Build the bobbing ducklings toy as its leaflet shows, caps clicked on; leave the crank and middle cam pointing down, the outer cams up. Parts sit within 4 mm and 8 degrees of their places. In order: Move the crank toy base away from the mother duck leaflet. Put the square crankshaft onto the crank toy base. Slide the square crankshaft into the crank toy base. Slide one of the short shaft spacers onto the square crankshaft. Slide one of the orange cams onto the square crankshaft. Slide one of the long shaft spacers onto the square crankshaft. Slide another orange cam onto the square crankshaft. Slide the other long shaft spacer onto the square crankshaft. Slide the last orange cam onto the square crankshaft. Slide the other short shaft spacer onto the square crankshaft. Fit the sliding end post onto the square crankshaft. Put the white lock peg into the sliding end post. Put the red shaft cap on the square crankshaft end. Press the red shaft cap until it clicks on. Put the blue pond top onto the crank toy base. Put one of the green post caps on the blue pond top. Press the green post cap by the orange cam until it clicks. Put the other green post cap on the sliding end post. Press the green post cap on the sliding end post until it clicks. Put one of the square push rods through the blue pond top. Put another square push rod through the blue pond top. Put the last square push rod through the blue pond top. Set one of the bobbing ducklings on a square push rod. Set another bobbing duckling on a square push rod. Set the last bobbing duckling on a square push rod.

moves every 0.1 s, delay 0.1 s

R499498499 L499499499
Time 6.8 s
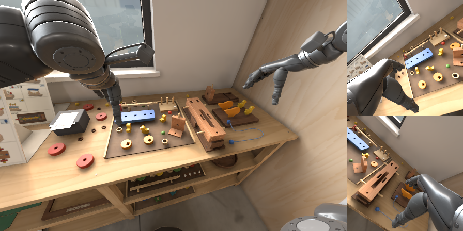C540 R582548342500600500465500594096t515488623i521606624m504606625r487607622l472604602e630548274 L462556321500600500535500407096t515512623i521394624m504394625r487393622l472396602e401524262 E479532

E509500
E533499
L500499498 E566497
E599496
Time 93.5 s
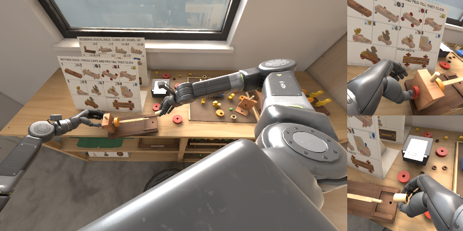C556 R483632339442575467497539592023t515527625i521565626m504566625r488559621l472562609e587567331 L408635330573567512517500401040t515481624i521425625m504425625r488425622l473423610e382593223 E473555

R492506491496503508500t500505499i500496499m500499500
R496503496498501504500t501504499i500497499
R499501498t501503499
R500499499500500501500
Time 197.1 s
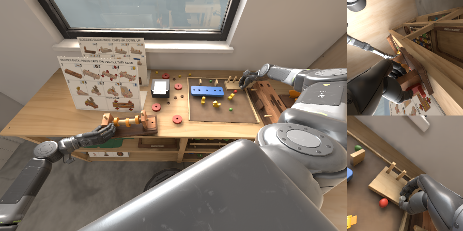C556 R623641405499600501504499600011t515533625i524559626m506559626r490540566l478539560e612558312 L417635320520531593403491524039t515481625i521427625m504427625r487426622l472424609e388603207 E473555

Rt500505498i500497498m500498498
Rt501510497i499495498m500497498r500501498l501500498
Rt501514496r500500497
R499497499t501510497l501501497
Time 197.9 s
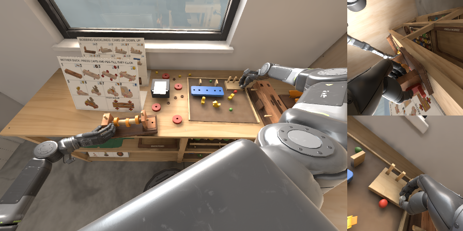C556 R623638405500600501504499600008t515534624i524558626m507558625r490540562l479540556e613557312 L417635320520531593403491524039t515481625i521427625m504427625r487426622l472424609e388603207 E473555

R469475505499497499500r500500497l500500498
R458477503500497499500t501510497l500501498
R450480500500497500500r500501497l500501498
R444483496499496500500t502511497m499495498l500501498 Li500519495
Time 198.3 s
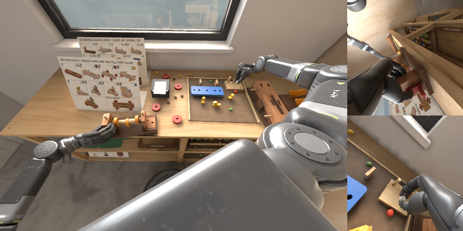C556 R609630407501600500500500600008t515534624i524557626m507558625r490540559l479540553e614554310 L417635320520531593403491524039t515481625i521427625m504427625r487426622l472424609e388603207 E473555

R444486492499496500500t502512497i498494498
R443488488500496500500r500501499l500501499
R444490486500497500500m500494498l500501499
R444491484499497500500r499501499e497496506
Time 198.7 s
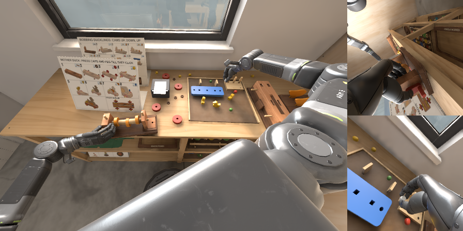C556 R584624403501600500495501600008t515535625i524557626m506558625r490541557l478542551e615553310 L417635320520531593403491524039t515481625i521427625m504427625r487426622l472424609e388603207 E473555

R443493482499497500500
R444493480499497500500
R445495478499497500500r500502499
R446496478 Lt502474493
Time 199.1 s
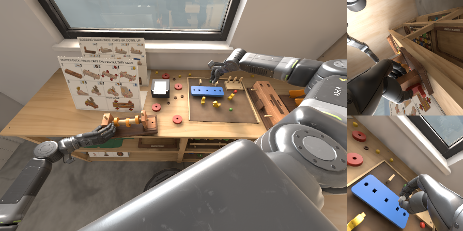C556 R564622396502600499491502600008t515535625i524557626m506558626r490542556l478542551e613552312 L417635320520531593403491524039t515480625i521427625m504427625r487426622l472424609e388603207 E473555

R446497477500498499500
R446497476499497499500
R446497475499497500500e480499520
R448499474499497500500e479497520
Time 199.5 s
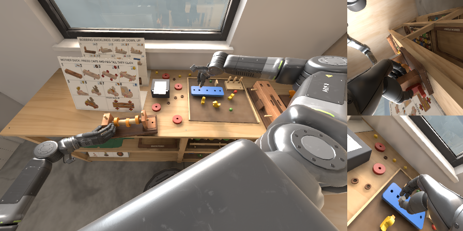C556 R542621387502600498488502599008t515535625i524557626m506558626r490543556l478542551e608553318 L417635320520531593403491524039t515480625i521427625m504427625r487426622l472424609e388603207 E473555

R448499473500497500500
R448500472499497500500
R448501471499498500500
R449502470499498500500
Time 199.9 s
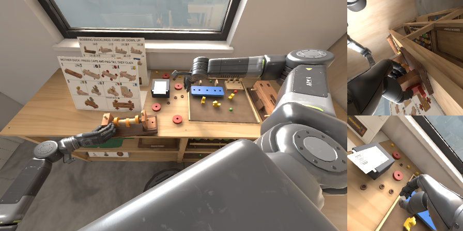C556 R520621376503600498484503599008t515535625i524557626m506558626r490543556l478542551e598553327 L417635320520531593403491524039t515480625i521427625m504427625r487426622l472424609e388603207 E473555

R450502469500497500500e463504521
R451504468500497499500e461505520
R452504467500497499500e456505519
R454506465499497500500e456506516
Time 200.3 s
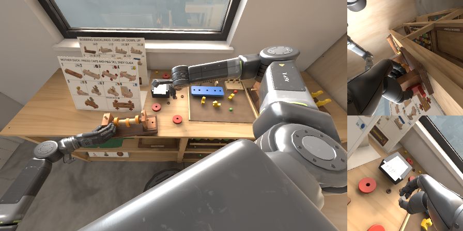C556 R500623363504600497481503598008t515535625i524557626m506558626r490543556l478542551e583555335 L417635320520531593403491524039t515480625i521427625m504427625r487426622l472424609e388603207 E473555

R456507463499496500500 Lt501475493
R459509462499496500500
R463511461500496500500 Lt501475494i500520494
R469513461500497500500
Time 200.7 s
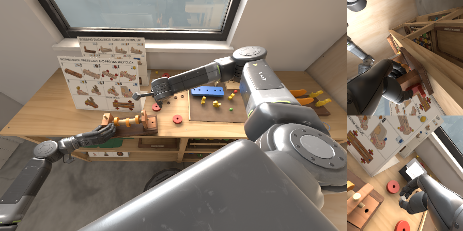C556 R481627346504600497475504597008t515535625i524557626m506558626r490543556l478542551e561560341 L418635320520531593403491524039t515480625i521427625m504427625r487426622l472424609e388603207 E473555

R476514464499497499500e465512501
R484512470499497499500e474508500
R491509479 Lt501475494
R497505488500498500500
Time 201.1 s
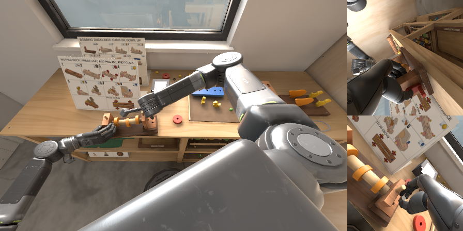C556 R473632335505600496472505596008t515535625i524557626m506558626r490543556l478542551e551564342 L418635320520530593403491524039t515480625i522426625m504427625r487426622l472424609e389603207 E473555

hold
Lt501476494i499520495
R501499499
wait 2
Lt501476494
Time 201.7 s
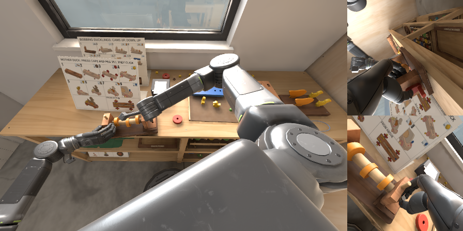C556 R472633333505600496470505595008t515535625i524557626m506558626r490543556l478542551e549565341 L418635320520531593403491524039t515480625i521427625m504427625r487426622l472424609e389603207 E473555

R502499500
R502500500
hold
Li499521494
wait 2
R502499499501501502500 Li500521495
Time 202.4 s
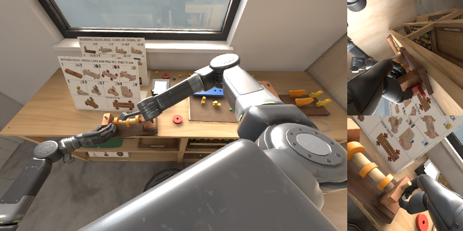C556 R473633333505600496470505595008t515535625i524557626m506558626r490543556l478542551e549565341 L418635320520531593403491524039t515480625i520426625m504427625r487426622l472424609e389603207 E473555

R502500499501500503500
R503501498502500505500
R503502498503500507500
R503502498503500508500 Lt501477495
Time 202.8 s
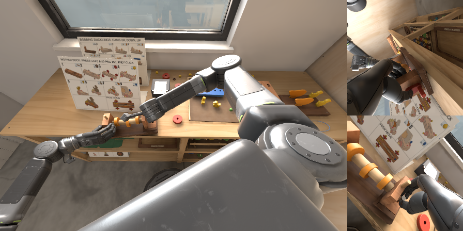C556 R473633333500600498471502596008t515535625i524557626m506558626r490543556l478542551e551566341 L418635320520531593403491524039t515480625i521427625m504427625r487426622l472424609e389603207 E473555

R503503498502500507500
R502505498502500505500
R501507498 Li500521494
R501509500
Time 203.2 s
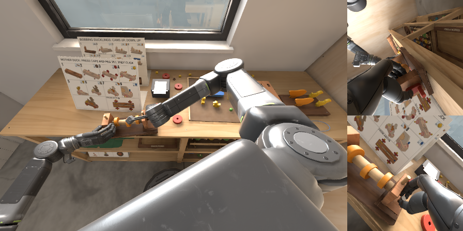C556 R473635332492600502471496595008t515535625i524557626m506558626r490543556l478542551e554569340 L418635320520531593403491524039t515481625i521427625m504427625r487426622l472424609e388603207 E473555

R501510500
R501508500
R501504499 Li500521494
hold
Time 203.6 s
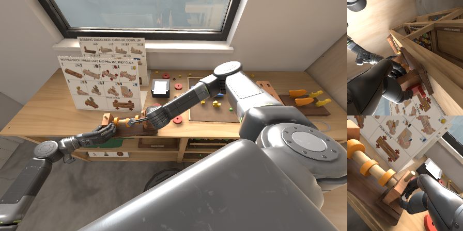C556 R473639332492600502471496595008t515535625i524557626m506558626r490543556l478542551e555572340 L418635320520531593403491524039t515481625i521427625m504427625r487426622l472424609e389603207 E473555

hold
R500499500 Lt501476494
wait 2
R501500500t501506499i499497499m500497499
Rt501500500i500500501m500499500
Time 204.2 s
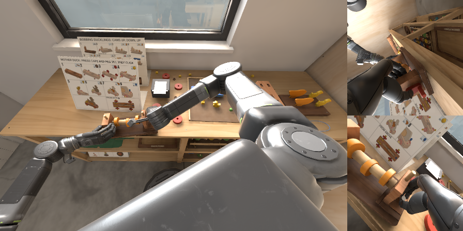C556 R473639332492600502471496595008t515535625i524557626m506558626r490543556l478542551e554572340 L418635320520531593403491524039t515481625i521427625m504427625r487426622l472424609e388603207 E473555

R501501499t500499500i500501500m500501500 Li499521494
Rt500499500i500502500m500502500
Rt500498499i500502499m500503499
R501499500t500497500i500503500m500503500
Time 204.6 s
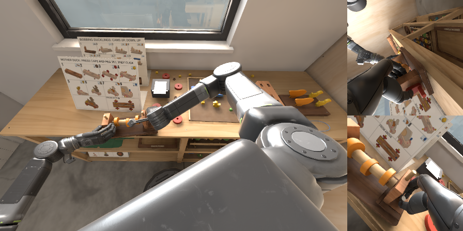C556 R473640332492600502471496595011t516533625i524559626m506559626r490543556l478542551e554572340 L418635320520531593403491524039t515481625i521427625m504427625r487426622l472424609e388603207 E473555

R502494500t500492500i500508500m500508500r500498504l500499503e500495501
R503489501i500508500m500508500e502491502
R504485501r500498507l501498506e505489503
R506484502t499499500m500502500r500500504l501499503
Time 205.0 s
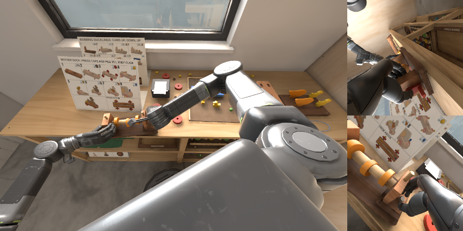C556 R474638332492600502471496595024t516527625i524566626m506566626r490542558l478541553e555571340 L418635320520531593403491524039t515481625i521427625m504427625r487426622l472424609e389603207 E473555

R507486503r500500504l500500503
R507490503r500500502l500500502
R504494501r500500502
Rr500500502
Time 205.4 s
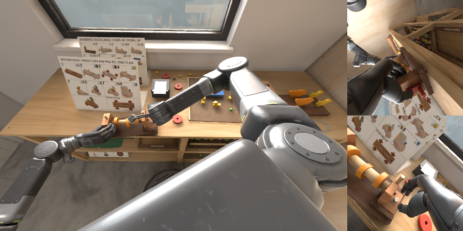C556 R476633334492600502471496596028t515525625i524568626m506568626r490541564l478540557e558567340 L418635320520531593403491524039t515481625i521427625m504427625r487426622l472424609e388603207 E473555

Rl501500501
Rr500499501
Rr500499501 Lt502475494
Rt500499500i500502500m500499499
Rt500491501i499511502m499492494
Rt500478501i497524501m499481478l500499501
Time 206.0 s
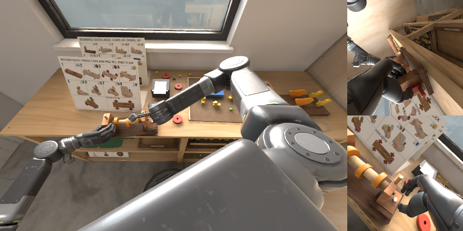C556 R476632334492600502471496595028t515525625i524569626m506568625r490540566l479540559e558567341 L418635320520531593403491524039t515481625i521427625m504427625r487426622l472424609e388603207 E473555

Rt500468499i495530499m499476460
Rt501470497i495526496m500484458
Ri495515497
Rt500492498i495507498m501500488
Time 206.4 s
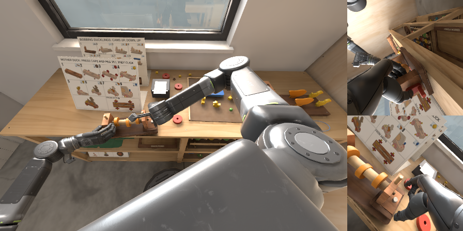C556 R476632334492600502471496595065t515492624i519602625m505543582r490540566l479539559e558567341 L418635320520531593403491524039t515481625i521427625m504427625r487426622l472424609e388603207 E473555

Ri497502499m501500496
hold
R502499500m500500499
R504499501499500499500
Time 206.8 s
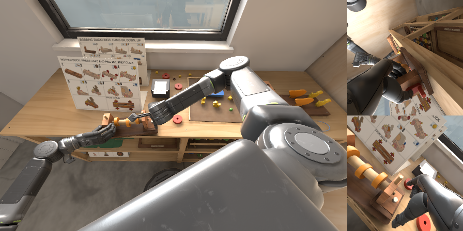C556 R476632334492600502471496595070t515488623i515603625m506543575r490540566l479539559e558567341 L418635320520531593403491524039t515481625i521427625m504427625r487426622l472424609e388603207 E473555

R507500503499499498500
R511500506499499496500
R517501509498498494500e514498498
R522500510497498492500e520499497
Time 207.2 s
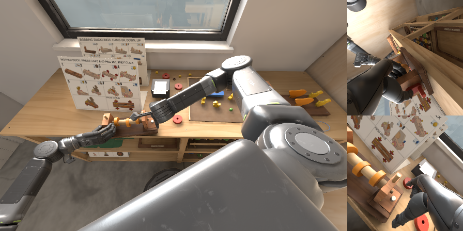C556 R479633335496600500469499595070t515488623i515602625m506543575r490540566l479539559e562566340 L418635320520531593403491524039t515481625i521427625m504427625r487426622l472424609e388603207 E473555

R526501511496497491500e523499496 Li500521493
R530500513495496491500e527498494
R534499514493495490500e531496493
R538497514492494490500e534493491
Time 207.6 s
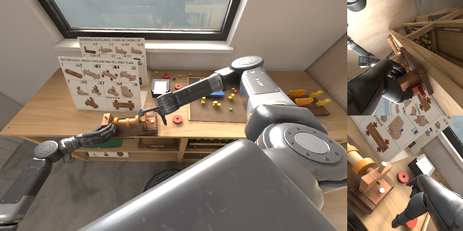C556 R491633340508599494465509593070t515488623i515602625m506543575r490540566l479539559e573565338 L418635320520530593403491524039t515481625i521427625m504427625r487426622l472424609e388604207 E473555

R541495513492493490500e535492489
R544493512491492491500e540493485 Li499521494
R546491511490491493500e540491482
R548488511490490495500e542490478
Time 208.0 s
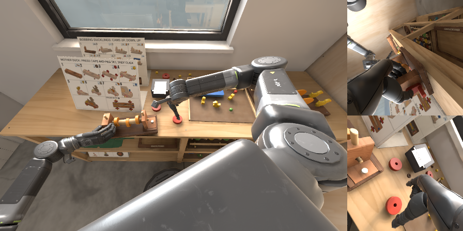C556 R508631345523596483458525587070t515488623i515602625m506543575r490540566l479539560e588562332 L418635320520531593403491524039t515481625i521427625m504427625r487426622l472424609e388603207 E473555

R549484510491488496500e542489475
R550482508492487498500e543487471
R550480506493487500500e541487468
R549477505494487503500
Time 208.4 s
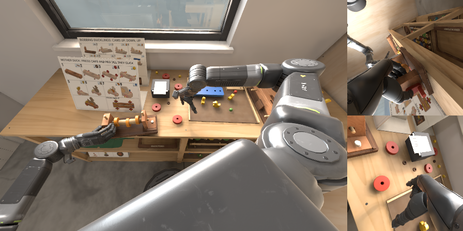C556 R526626348530593477447536577070t515488623i515602625m506543575r490540566l479539560e601558324 L417635320520531593403491524039t515481625i521427625m504427625r487426622l472424609e388604207 E473555

R549473505496486504500 Lt501474493i500521495
R548470505499485506500
R547468504501485507500
R545467502504486507500
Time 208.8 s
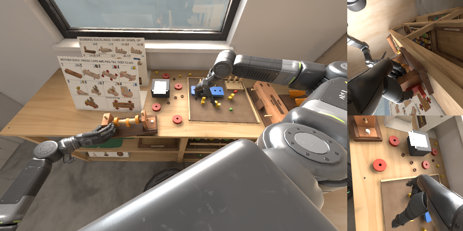C556 R548614351528593478430535561070t515488623i515602625m506543575r490540566l479539560e619551304 L417635320520531593403491524039t515481625i521427625m504427625r487426622l472424609e388603207 E473555

R543465501507486507500e522484454
R542463500510486507500e519481453
R540462500512487506500e516482453
R537461499514488505500e512485454
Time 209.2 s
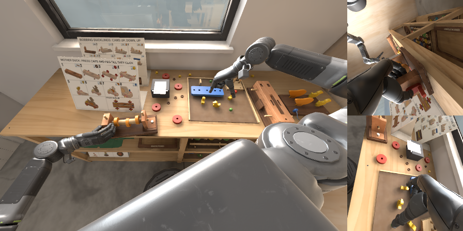C556 R565600352521598494416521550070t515488623i515602625m506543575r490540566l479539560e627544284 L417635320520531593403491524039t515481625i521427625m504427625r487426622l472424609e388603207 E473555

R535460498515489504500e509487455
R533461497516490502500e505486458
R529461497516491501500e503486460
R527463496516491500500e500485463
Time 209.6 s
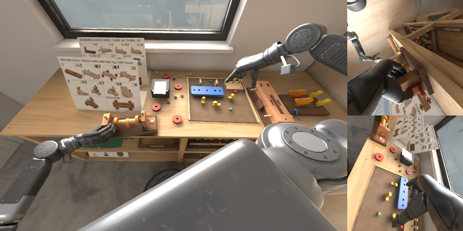C556 R578586352516598515409508541070t515488623i515602625m506543575r490540566l479539560e630540271 L417635320520531593403491524039t516481625i522427625m504427625r487426622l472424609e388603207 E473555

R525464495516492499500e499489464
R522466495515494498500e497489469 Li499521494
R518469495514495498500e497493472
R515473495512496497500e496492476
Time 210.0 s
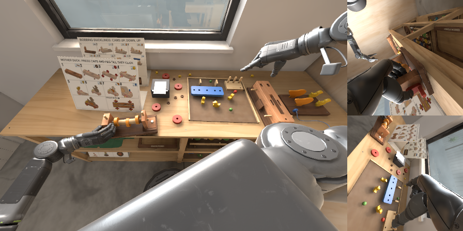C556 R589569351514590541405501531070t515488623i515602625m506543575r490540566l479539560e629534254 L417635320520531593403491524039t516481625i521427625m504427625r487426622l472424609e388603207 E473555

R512477496510497497500e496493481
R509482497508498498500e496493485
R506487498506498498500e498498488
R503492499504499499500e499500493
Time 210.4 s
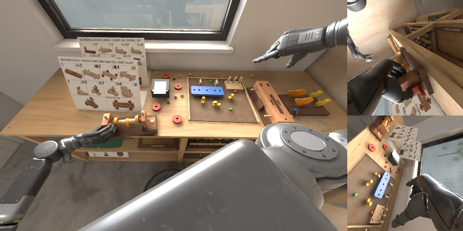C556 R594561350515584552404500527070t515488623i515602625m506543575r490540566l479539560e628532248 L417635320520531593403491524039t515480625i521427625m504427625r487426622l472424609e388603207 E473555

R501496500e499499497 Lt500475493i499521494
Lt500475494
hold
hold
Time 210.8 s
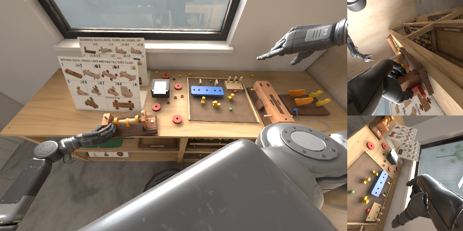C556 R595559350515582556403500526070t515488623i515602625m506543575r490540566l479539560e627531246 L417635320520531593403491524039t515481625i521427625m504427625r487426622l472424609e388603207 E473555

hold
hold
R498500501
R497500501
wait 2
R499499502i499500500
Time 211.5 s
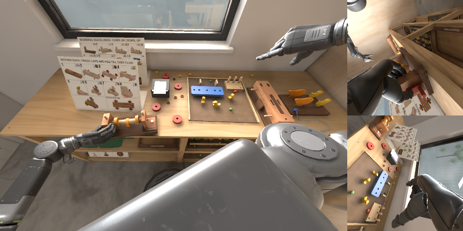C556 R595559350515582555403500526070t515488623i515602625m506543575r490540566l479539560e628531246 L417635320520531593403491524039t515481625i520427625m504427625r487426622l472424609e388603207 E473555

R497501506t500506501i500494500
R495503513t500511501i500489500 Li500521494
R491506524t500512501i500489500
R488509534t500513500i500489500
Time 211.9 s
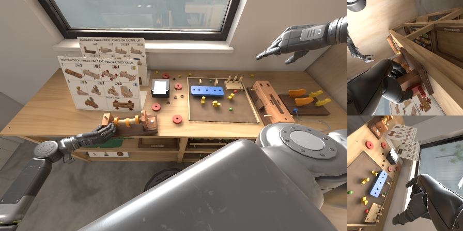C556 R593560355515582555403500526054t515498624i515591625m506543575r490540566l479539560e628531251 L417635320520531593403491524039t515481625i521427625m504427625r487426622l472424609e388603207 E473555

R485515544t500512500i500488500
R486519549t500513500i500488500
R488524551t500512500i500489500
R491527549t500511500i500495500
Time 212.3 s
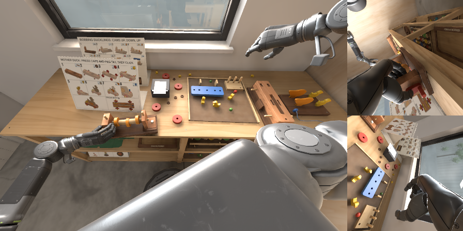C556 R588567371515582555403500526036t515510624i515579625m506543575r490540566l479539560e629531266 L417635320520531593403491524039t515481625i521427625m504427625r487426622l472424609e388603207 E473555

R495532546t500499500i500499500
R498535545t500502500i500494499m500500499r500500499l500500499
R501537542t500499500i500498500m500501500r500500501l501500500
R504539539t500504500i500498500m500501500r500500501 Li500520494
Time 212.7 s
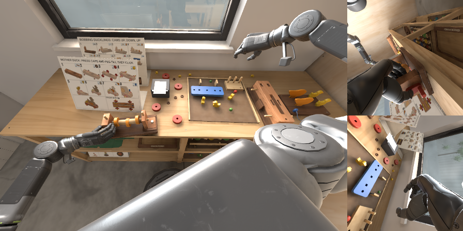C556 R587582392514582555403499526027t515516624i515573625m506543574r490540566l479539559e626540288 L417635320520531593403491524039t515481625i521427625m504427625r487426622l472424609e388603207 E473555

R507543535t500501500m500500501r500500501l500500501
R510545532501500499500t500506499i500494499m500500499r500500499l500500499
R514547526t500502500i500499500m500499500r500500499l499500500
R517548522t500503500i500497500l500501500
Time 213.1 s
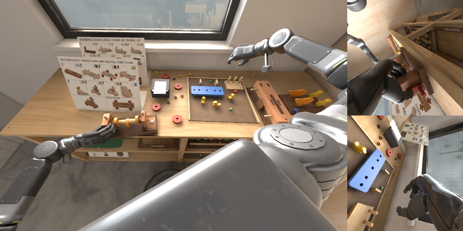C556 R591601405515582555403500526022t515520624i515570625m506543574r490540566l479539559e621548300 L417635320520531593403491524039t515481625i521427625m504427625r487426622l472424609e388603207 E473555

R520549515i500503500m500500501l500500501
R523549508i500502500
R526547498
R527544490
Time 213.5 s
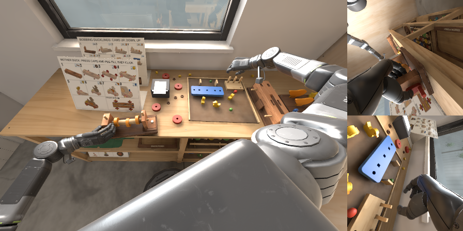C556 R598618409515582555403500526022t515521624i515573625m506543574r490540566l478539560e618554305 L417635320520531593403491524039t515481625i521427625m504427625r487426622l472424609e388603207 E473555

R526538483
R524530480
R519522481
R511512487
